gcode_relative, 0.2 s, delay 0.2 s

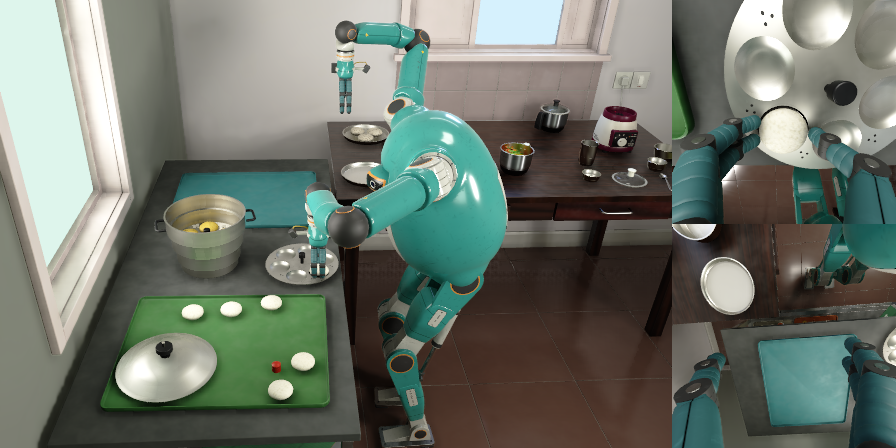R 245 -365 331, 0 0 -100, 0 100 0, 126, tips 0 -75 146, 12 74 147, -12 74 147. L 341 191 28, -1 0 -100, -3 -100 0, 52, tips 0 36 145, 12 -33 146, -12 -34 146. Base. Camera 369 1680 1046, -4 -86 -51, -100 4 2

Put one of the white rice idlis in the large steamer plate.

T2 G91 G1 X0.0 Y3.4 Z7.2 A0.0 B0.0 C0.0 S56.2
